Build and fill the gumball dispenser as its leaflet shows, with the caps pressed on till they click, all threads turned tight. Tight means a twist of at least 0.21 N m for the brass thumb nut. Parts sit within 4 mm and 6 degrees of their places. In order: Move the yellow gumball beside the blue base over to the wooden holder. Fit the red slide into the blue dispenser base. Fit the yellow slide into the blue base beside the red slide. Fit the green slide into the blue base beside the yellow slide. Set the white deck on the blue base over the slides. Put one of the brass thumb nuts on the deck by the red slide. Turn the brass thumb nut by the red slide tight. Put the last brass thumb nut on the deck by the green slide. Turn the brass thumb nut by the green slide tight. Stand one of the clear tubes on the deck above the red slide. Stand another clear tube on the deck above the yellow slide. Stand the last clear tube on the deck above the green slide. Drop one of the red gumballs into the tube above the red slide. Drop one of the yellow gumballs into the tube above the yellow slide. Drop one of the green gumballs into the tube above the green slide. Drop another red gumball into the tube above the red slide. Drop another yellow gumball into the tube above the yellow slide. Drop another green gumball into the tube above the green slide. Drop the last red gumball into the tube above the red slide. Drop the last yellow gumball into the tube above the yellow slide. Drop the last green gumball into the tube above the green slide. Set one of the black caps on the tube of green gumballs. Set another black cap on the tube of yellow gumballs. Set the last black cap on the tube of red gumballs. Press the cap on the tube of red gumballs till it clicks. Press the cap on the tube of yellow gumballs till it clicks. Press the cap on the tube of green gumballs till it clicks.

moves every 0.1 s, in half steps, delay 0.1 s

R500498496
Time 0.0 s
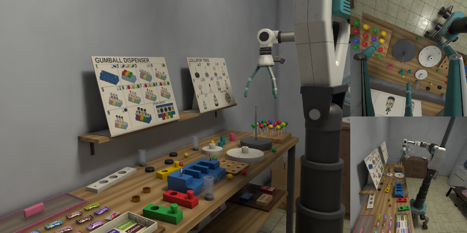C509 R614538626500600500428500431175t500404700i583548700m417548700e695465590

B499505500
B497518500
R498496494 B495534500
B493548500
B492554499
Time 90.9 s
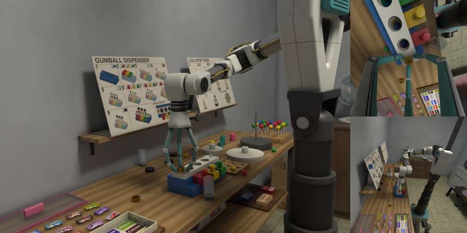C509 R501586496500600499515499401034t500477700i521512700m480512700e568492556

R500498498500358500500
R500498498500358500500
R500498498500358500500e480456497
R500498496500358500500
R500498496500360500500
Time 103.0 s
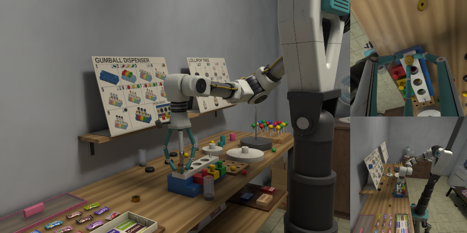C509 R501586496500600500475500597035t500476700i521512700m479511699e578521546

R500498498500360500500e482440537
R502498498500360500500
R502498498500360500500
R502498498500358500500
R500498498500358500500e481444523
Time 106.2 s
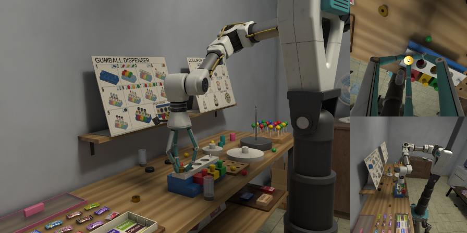C509 R501586496500600500567499574024t500481699i516510700m485509699e559472554

R500498498500526500500m514492495
R502498496500570500500e506514504
R502498498500610500500
R500498498500632500500t500512496m514491494
R500498498500640500500t500513496i482490493
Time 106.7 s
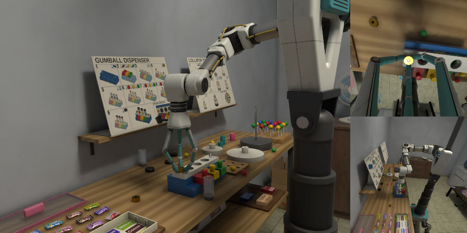C509 R501586496501600500591500542022t500482699i516508700m486509699e560474554

R500498498502642500500e514532507
R500498498502644500500
R502498498502642500500t500512496i484491494m513492495
R502498498500642500500
R502498498500642500500e518538505
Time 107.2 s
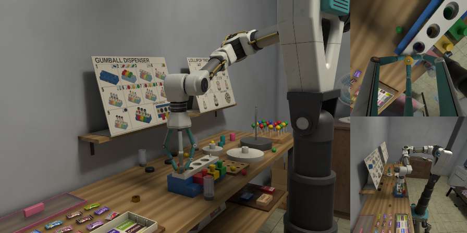C509 R501586496500600500583500445022t500482699i515509699m485509699e563481556

R502498498500644500500i483490494m515491494
R500498496500644500500t500514496i482489493m517490493
R500498496500642500500t500516495i480487492m520489492
R502498498500642500500t500514496i482489493m517490494e518540499
R502498498500642500500t500512496i484490494m515492494
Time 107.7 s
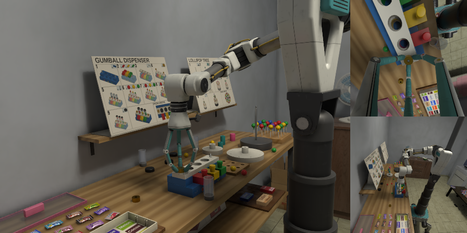C509 R501586496500600499495499400022t500482699i515509699m485509699e567490556

R502498496500642500500t500511497i485490495m514492495
R500498496500642500500t500512496i484489494m516491494
R502498496500642500500t500514496i482488493m517490493
R502498496500644500500t500515495i480487491m520488492e517546489
R502498496500644500500t500516495i479487491
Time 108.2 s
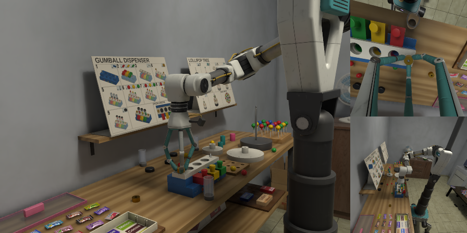C509 R501586496499600499408499462022t500483699i515509700m485509699e572502555

R500498496500642500500m521488491
R500498496500642500500
R500498496500642500500
R500498496500642500500t500513496i482488493m517489493e517552475
R500498496500642500500t500511496i484490493m515490494
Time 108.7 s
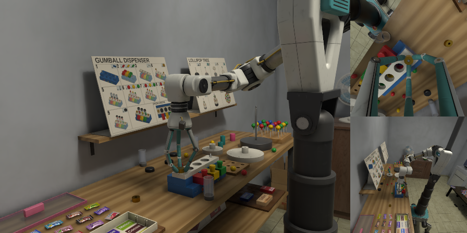C509 R501587496499600500414499551022t500483699i515509700m485509699e575510552

R500498496500642500500t500513496i481488492m517489493
R500498496500644500500t500507498i490494497m509495497e518556465
R500498496500644500500t500501500i500500501m501500500
R500498496502616500500t500499500i501500500m499500500
Rt500498500i501501500m498500500
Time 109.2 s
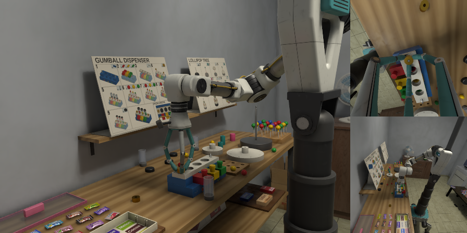C509 R501586496500600500499500600024t500482699i517510700m485510699e579522545

R500500498502524500500t500498500i501501499m498500500
R500500498500498500500t500497500i501502500m498501500
R502500498500466500500t500497500i502502500m497502500
R500498498500424500500i503502500m498501500e490464529
R500498498500388500500t500498500m498500500
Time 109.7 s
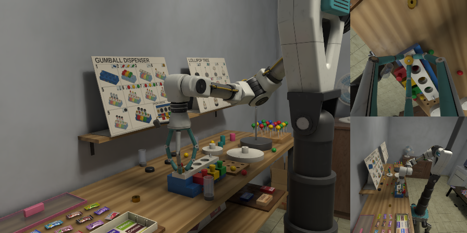C509 R501587496500600500509500600032t500478699i519511700m481512700e580525542

R498496500500368500500m499500500
R500498498500362500500e482440537
R502498498500360500500i500499500
R502498498500358500500
R500498498500358500500
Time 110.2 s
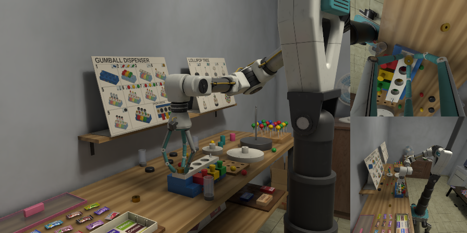C509 R501587496499600500424499565035t500476699i521512700m480512700e576514550

R500498498500358500500
R500498496500360500500e479444521
R500498498500360500500
R500498498500358498500
R500498498500358498500
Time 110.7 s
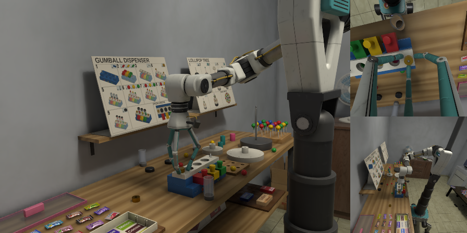C509 R501587496499600500405499470035t500476699i521512700m480512700e572503554

R500498498500358500500
R500498496500360500500e483448509
R500498496500358500500
R500498496500358500500
R500498498500358500500
